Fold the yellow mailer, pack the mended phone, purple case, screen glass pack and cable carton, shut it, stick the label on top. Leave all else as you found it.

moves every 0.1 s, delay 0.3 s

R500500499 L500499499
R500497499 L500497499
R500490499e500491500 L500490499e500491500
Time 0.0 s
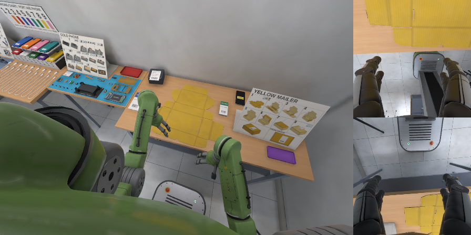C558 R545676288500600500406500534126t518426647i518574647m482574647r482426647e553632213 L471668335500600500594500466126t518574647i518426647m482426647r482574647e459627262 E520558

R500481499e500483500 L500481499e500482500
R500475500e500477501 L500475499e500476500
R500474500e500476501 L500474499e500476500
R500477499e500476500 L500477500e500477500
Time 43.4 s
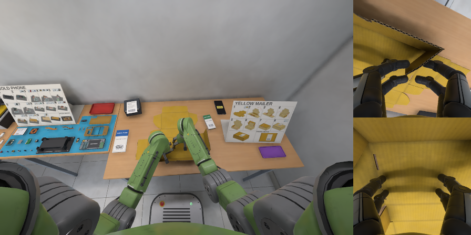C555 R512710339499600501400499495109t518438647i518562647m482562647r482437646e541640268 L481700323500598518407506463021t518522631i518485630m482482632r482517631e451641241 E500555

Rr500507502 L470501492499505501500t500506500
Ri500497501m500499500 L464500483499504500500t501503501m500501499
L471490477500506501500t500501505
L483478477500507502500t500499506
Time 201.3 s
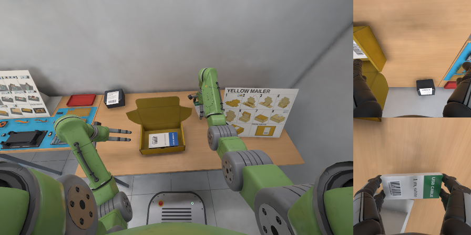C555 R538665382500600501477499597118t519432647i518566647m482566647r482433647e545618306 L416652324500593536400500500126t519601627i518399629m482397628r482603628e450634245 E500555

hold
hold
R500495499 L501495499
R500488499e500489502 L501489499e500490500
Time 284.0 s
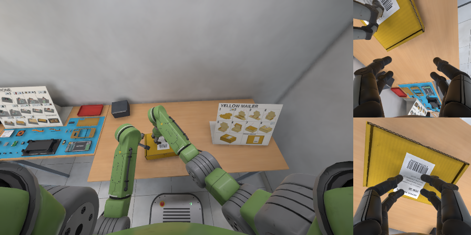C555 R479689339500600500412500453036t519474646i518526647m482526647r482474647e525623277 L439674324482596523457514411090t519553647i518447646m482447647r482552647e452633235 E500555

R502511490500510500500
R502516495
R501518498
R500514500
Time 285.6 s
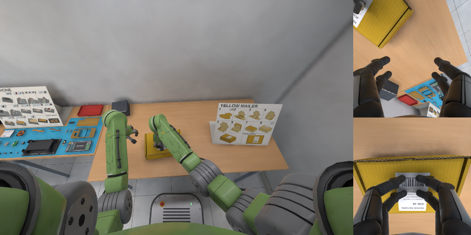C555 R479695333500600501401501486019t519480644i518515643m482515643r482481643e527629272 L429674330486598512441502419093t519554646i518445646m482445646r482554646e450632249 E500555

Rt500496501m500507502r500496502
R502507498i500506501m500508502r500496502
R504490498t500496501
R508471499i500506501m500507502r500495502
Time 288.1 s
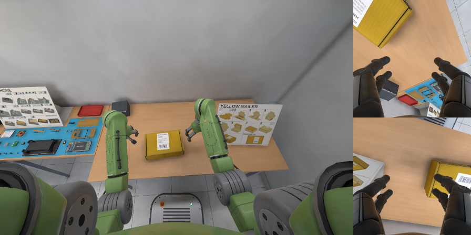C555 R531675338500600500405500469093t519445646i518554647m482554646r482446646e546623264 L429674329486598512441502419093t519554646i518445646m482445646r482554646e451633248 E500555

hold
hold
hold
hold
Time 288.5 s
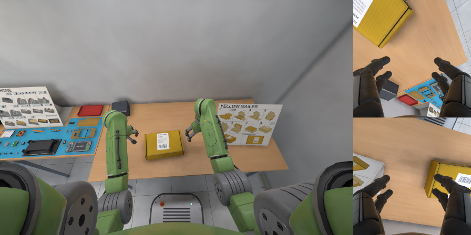C555 R531674338500600500405500469093t519445646i518554647m482554646r482446646e546623263 L429674329486598512441502419093t519554646i518445646m482445646r482554646e451633248 E500555

hold
hold
hold
hold
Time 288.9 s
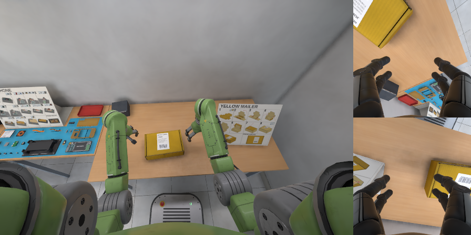C555 R531674338500600500405500469093t519445646i518554647m482554646r482446646e546623263 L429674329486598512441502419093t519554646i518445646m482445646r482554646e451633248 E500555

done
